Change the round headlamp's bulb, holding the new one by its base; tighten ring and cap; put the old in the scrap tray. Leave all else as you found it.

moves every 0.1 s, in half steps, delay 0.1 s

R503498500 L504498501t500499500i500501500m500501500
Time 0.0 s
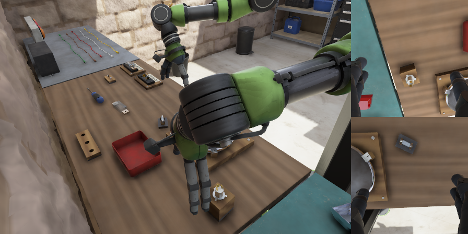C537 R494603451496600499440498580126t500425646i512574647m488574647e572534471 L502594330492600504471494595126t500575645i512426647m488426647e592526342

R505490510497506503500 L507494514499506504500t500491500i500509500m500509500
R512478523492514509500 L515490534496516510500t500488500i500512500m500512500
R517466541490522515500 L524484558494526516500t500489500i500511500m500511500
R522456554487528521500 L531478574493534520500t500489500i500510500m500510500
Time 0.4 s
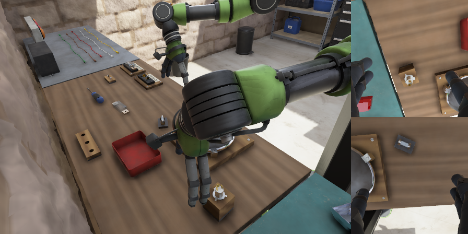C537 R495601453494600497443498582126t500425646i512574647m488574647e574536472 L503594333489599504476494597112t500566646i512436647m488436647e594528343

R525450559487532524500 L533474584495538524500t500495501i500504501m500504501
R525448559486534525500 L531474586496538526500t500482501i500514501m500514501
R524448558489534525500 L530476584499538526500t500497500i500502500m500502500
R521448558489534525500 L530478582499540526500t500485500i500512500m500512500
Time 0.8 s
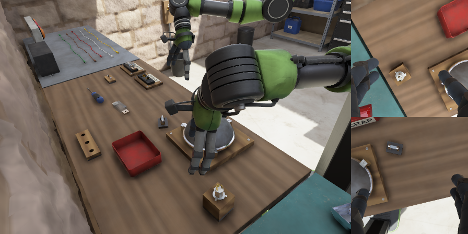C537 R499593462479597492460499592126t500425646i512574647m488574647e588545477 L508590347476597504498495600089t500552647i512446648m488446648e604538351

R521448558490534526500 L530478582500540524500t500506499i500496499m500496499
R522448557492534527500 L530478582502540525500t500506499
R524450558495534527500 L531478583505538525500
R524448558495534527500 L531478583507538525500
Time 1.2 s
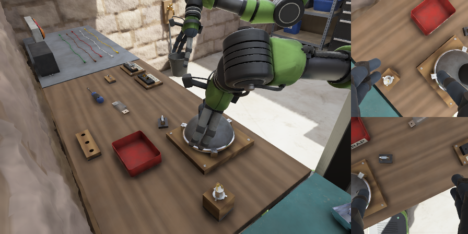C537 R501584472463593493479499598126t500425646i512574647m488574647e601550480 L512586361463592511522497598091t500554646i512446647m488446647e612544356

R524448558496536529500 L531478583507540525500
R522450557498536530500 L530476582509540523500
R522450554499534528500 L530478582509540523500
R524450555502534528500 L530478579512538523500
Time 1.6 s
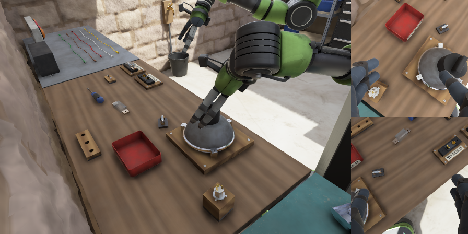C537 R505575482447585500500500600126t500425646i512574647m488574647e613554480 L517582376454585524544498590095t500557646i512444647m488444647e619548360

R522450554503534527500 L530478582513538522500
R522450557505534528500 L528478580514538523500
R521450552505532528500 L528478577514538520500
R520454550506530527500 L526480573515536519500
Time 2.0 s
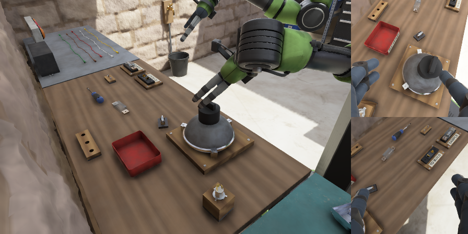C537 R508567492436575513520500598126t500425646i512574647m488574647e623555478 L522578390451577541563499577095t500557646i512444647m488444647e623549363

R517460544507528522500 L523482565514532515500
R515466537506524518500 L521486555512526513500
R512476526505518512500 L514488539511518509500
R507484514 L509492521506510505500
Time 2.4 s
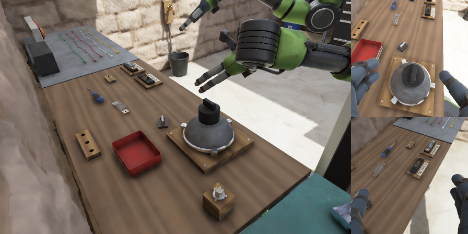C537 R510560500430566526535500594126t500425646i512574647m488574647e631556475 L525575401453569555576500565095t500557646i512444647m488444647e624550365

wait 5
R504498498 L504498498
hold
R504498498
L504498498
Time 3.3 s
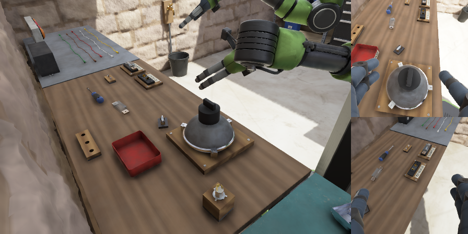C537 R511559501429565529538500593126t500425646i512574647m488574647e632556475 L526575403454567558578500563095t500557646i512444647m488444647e624550365

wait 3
R503500500 L503500500
R503510500e500512500 L503510500e497510500
R503528500e500528500 L503528500e497528500
R504546498e501544498 L503546500e497544500
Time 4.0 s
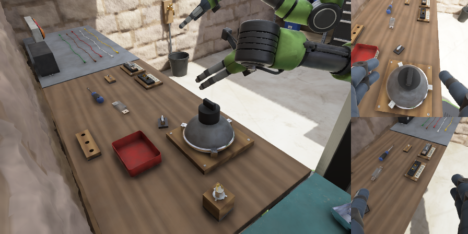C537 R511559501429565529538500593126t500425646i512574647m488574647e632556475 L526575403454567558578500563095t500557646i512444647m488444647e624550365

R503558500e503552500 L503558500e498552499
R501560498e503554500 L501562498e500552500
R501554498e500552500 L501556498e498552499
R503540500e496552502 L503542500e497550500
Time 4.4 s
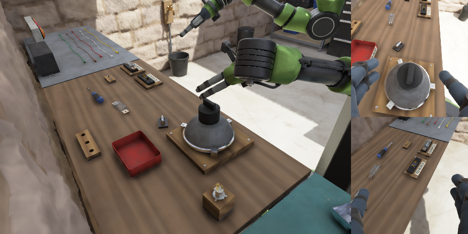C537 R511568501429565529538500593126t500425646i512574647m488574647e633564475 L526584403454567558578500562095t500557646i512444647m488444647e624558365

Re495536503 L503522500e496536499
hold
hold
hold
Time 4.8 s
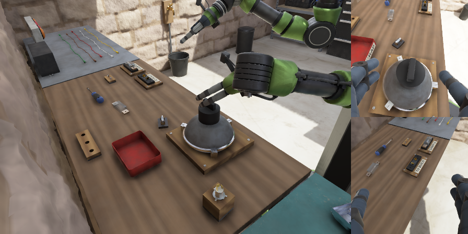C537 R511573501429564529538500593126t500425646i512574647m488574647e632571475 L526590403454567558578500563095t500557646i512444647m488444647e624565365

L502504501500502500500
L497524513500512500500t500496500i500504500m500504500
L490546526500524500500
L487566531500528500500t500496500i500504500m500504500
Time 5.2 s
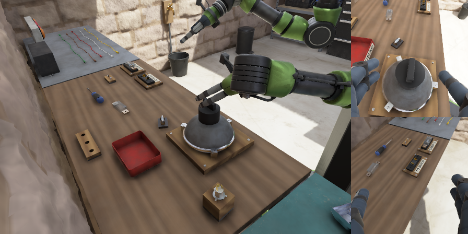C537 R511573501429564529538500593126t500425646i512574647m488574647e632571475 L526592404456567560580500560092t500555646i512446647m488446647e623565365

L489572528500526500500t500499500i500501500m500501500
L496568517t500490500i500507500m500507500
L501556508499508502500t500498500i500503500m500503500
L502546501t500491500i500508500m500508500
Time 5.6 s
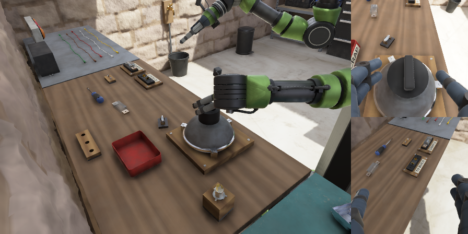C537 R511574501429565529538500593126t500425646i512574647m488574647e632571475 L524604409464567565588500548081t500549646i512450647m488450647e615561366

R504498498 L503534500t500503500i500499500m500499500
L501522498500500500500
hold
hold
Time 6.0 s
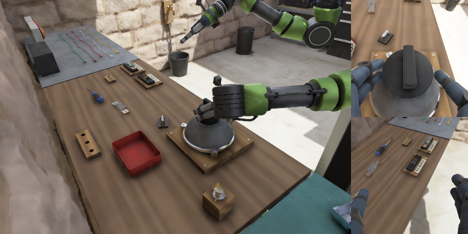C537 R511574501429565529538500593126t500425646i512574647m488574647e632571475 L524609409464567565588500548081t500550646i512451647m488451647e614561366

hold
hold
L506498500t500497500i500504500m500504500
Lt500496500i500505500m500505500
Lt500496500
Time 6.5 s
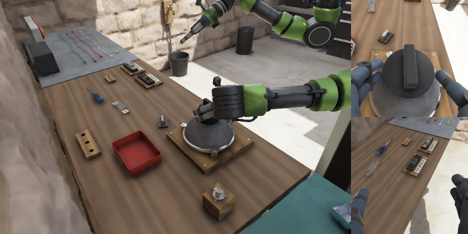C537 R511574501429565529538500593126t500425646i512574647m488574647e632571475 L524610409465567565588500548080t500549646i512452647m488452647e614561366

Lt500496500i500505500m500505500
Lt500496500i500505500m500505500
Lt500496500i500499500m500499500
Lt500496500i500499500m500499500
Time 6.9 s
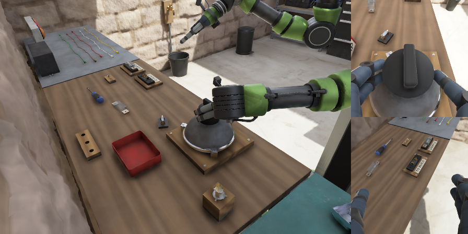C537 R511574501429565529538500593126t500425646i512574647m488574647e632571475 L524610409464567565588500548072t500545646i512456647m488456647e614561366

Lt500495500
Lt500495500
L503498500500498500500t500495500
L503498500500484500500t500494499i500506500m500506500
